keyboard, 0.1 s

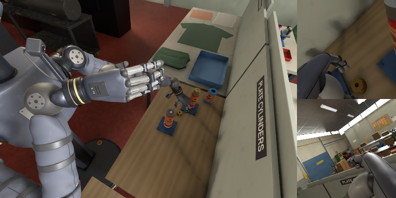R -17 220 280, 63 18 76, 76 -38 -53, 96, tips 15 -12 123, 21 106 124, 4 106 125, -13 107 122, -28 104 102. L 258 843 575, 0 100 0, -82 0 57, 64, tips 15 -8 124, 24 -86 126, 6 -86 125, -10 -40 66, -21 -39 60. Base. Camera 918, 2 79 62, 100 -2 0

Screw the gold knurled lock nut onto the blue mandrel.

L> f9 x9 thumb 0 -3 0 index 0 2 0 middle 0 2 0
